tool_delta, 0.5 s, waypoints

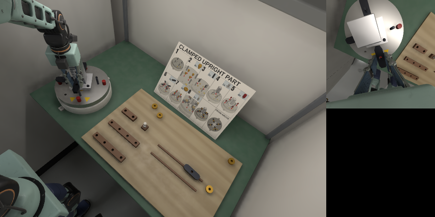R -301 644 528, 1 100 0, 100 -1 8, 26. Base. Camera 821, 10 83 55, 99 -12 0

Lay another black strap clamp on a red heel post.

R507494519501500499475 B500500500
